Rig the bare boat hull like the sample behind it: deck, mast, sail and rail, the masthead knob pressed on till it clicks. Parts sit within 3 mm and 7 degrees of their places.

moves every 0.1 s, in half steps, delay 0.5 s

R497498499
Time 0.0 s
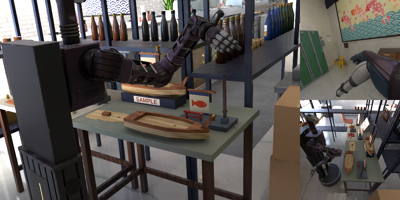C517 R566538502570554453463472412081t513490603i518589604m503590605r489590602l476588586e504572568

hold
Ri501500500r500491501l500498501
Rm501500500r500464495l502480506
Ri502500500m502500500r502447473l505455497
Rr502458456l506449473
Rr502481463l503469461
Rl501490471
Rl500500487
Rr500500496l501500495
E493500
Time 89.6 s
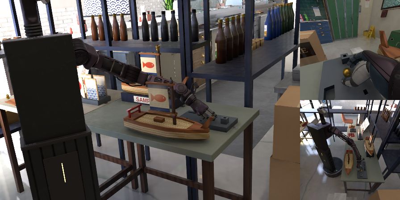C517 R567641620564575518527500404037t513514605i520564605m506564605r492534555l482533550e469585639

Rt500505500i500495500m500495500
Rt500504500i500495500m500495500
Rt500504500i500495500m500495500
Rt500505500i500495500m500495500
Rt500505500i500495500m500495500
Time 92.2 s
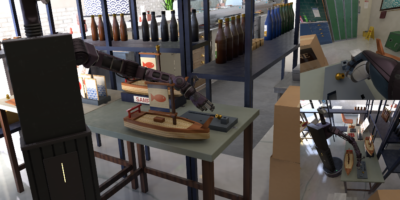C517 R566630619564575516525500403000t514537601i519546604m505547603r492535547l482535543e467578646

Rt501509497i499494498m500495498r500500499
Rt502516494i498492497m500492496r500500497l501500498
R496498500t501512496i498493498m500494498
R494498501t500503499i499498499m499499499r500500498 B499499500
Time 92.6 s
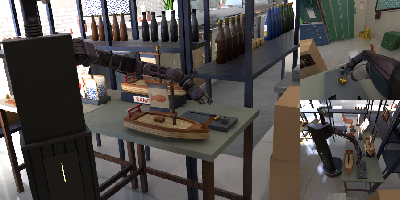C517 R564622619565575513520500402000t513533604i520545606m505544605r492534555l482533550e466574650

R492498502r500500498l500500498 B498498500
R489498503t500503499i500499500m499499500r500501498 B496496500
R486498503m500498500 B495495500
R483498504 B495494500
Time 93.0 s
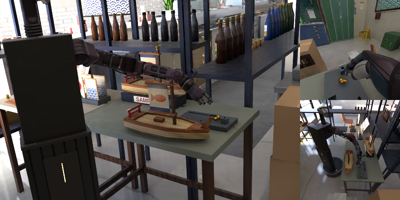C517 R564622619565574513520500402000t513537604i520542605m506542605r492534554l482533549e466574650

R480498506 B494494500
R476498508r500500501 B493493500
R473498509l500500501 B492492500
R472498506 B491491500
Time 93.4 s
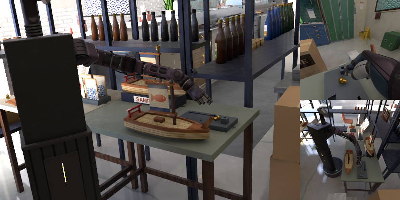C517 R564622619565574513520500402000t512535604i520540605m505542605r492534551l482533547e466574650

R470500510 B490490500
R470500510 B490489500
R468498510 B490489500
R465498511 B489489500
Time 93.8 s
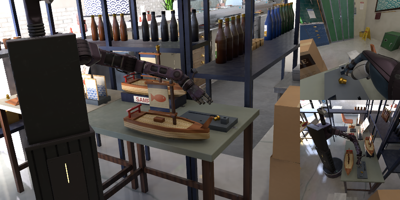C517 R564622619565574513520500402000t512535604i520541605m505542606r492534551l482533546e467573652

R465498511 B488488500
R463498510 B488487500
R465500511 B488488500
R464498513 B488488499
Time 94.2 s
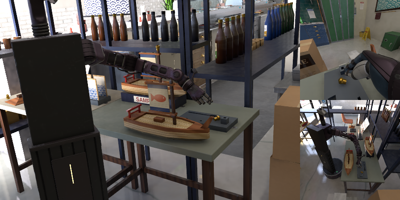C517 R564622618565574513520500402000t512535604i520541605m505542606r492534552l482533547e468572654

R461498513 B488488500
R463498510 B488487500
R465500511 B488487500
R465500511 B488488500
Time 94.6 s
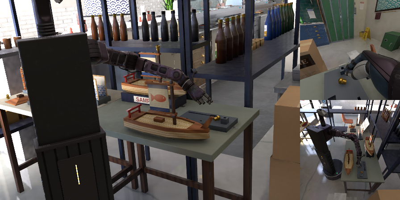C517 R564622618565574513520500402000t512535604i520541605m505542606r492534552l482533547e469571655

R468500510 B489489500
R466498509 B489489500
R468498510 B490489500
R470498510 B490490500
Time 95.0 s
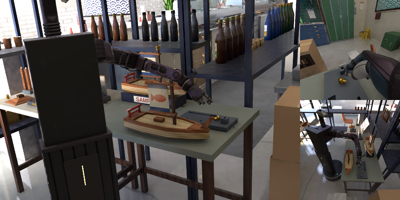C517 R564622618565574513520500402000t512535604i520541605m505542606r492534552l482533547e470569656

R473498509 B491491500
R474498507 B492492500
R475498506 B493492500
R478498505 B493493500
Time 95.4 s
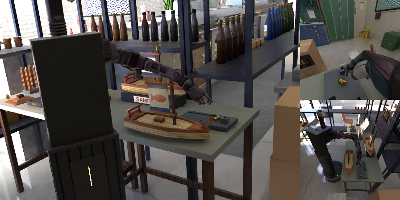C517 R564622618566574513520500402000t512535604i520541605m505542606r492534552l482533547e470568656

R482500506 B494494500
R486500503 B495495500
R487498501 B496496500
R491498504 B497497500
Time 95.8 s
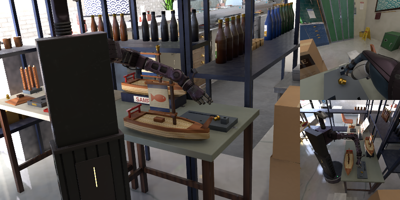C517 R564622618565574513520500402000t512535604i520541605m505542606r492534552l482533547e470567656

hold
R496498500
hold
hold
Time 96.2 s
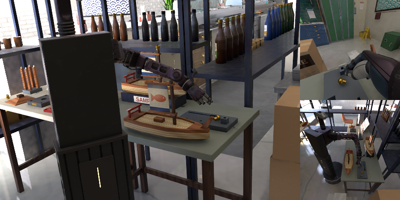C517 R564622618565574513520500402000t512535604i520541605m505542606r492534552l482533547e470567656

hold
hold
hold
hold
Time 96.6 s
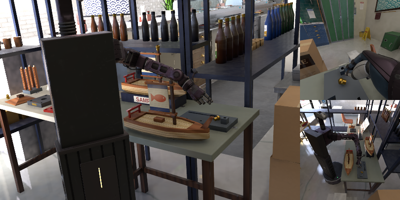C517 R564622618565574513520500402000t512535604i520541605m505542606r492534552l482533547e470567656

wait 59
R503504499497498505500t500502499i499500500m500500499r500500501
R511510502492498509500t500494500i502510502m500508500r500500502l500500501
R520518503486496515500t500485501i502516501m500516501l501499502
R526524504483494520500t500482500i501517500m500518500r500500502
R530528505481494523500t500487500i499514499l500500501
R532530506480494525500i499507498r500500501l500500501
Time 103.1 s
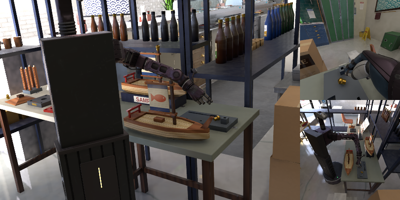C517 R564622618565574513520500402000t512535604i520541605m505542606r492534552l482533547e470567656

R528530504481494523500i499503499
R524530503484494518500l500500501
R513530501491496511500
R504528500497498505500
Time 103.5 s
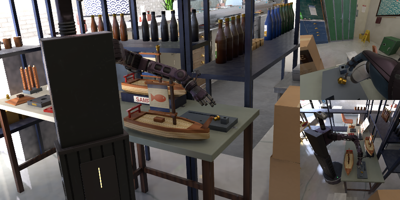C517 R567626619558581508522494403019t512523605i521554607m505556606r492534554l482532549e474572654

R498516499
hold
hold
hold
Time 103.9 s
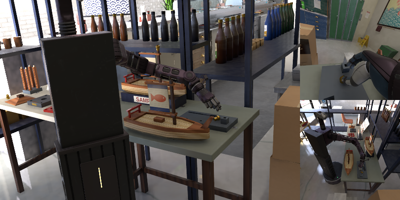C517 R573632619545589499527485405032t512517604i520561605m505561605r492534555l482532550e481577649

hold
R497500501
R499500502
hold
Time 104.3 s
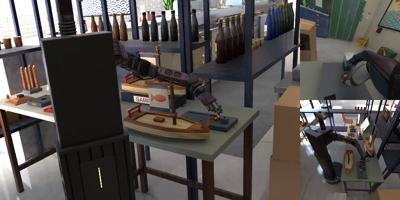C517 R574636619543590498528484405032t512517604i520562605m505561605r492534555l482533550e483580647

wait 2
R498510499
R498522499
R498532499
R498532499499500502500
R499524502496498507500
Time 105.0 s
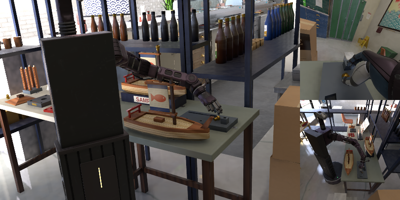C517 R574636620543590498528484405032t512517604i520562605m505561605r492534555l482533550e483580647

R499512502494498513500
R501502503492496521500r500499501
R501500503491494525500
R501498503490494527500
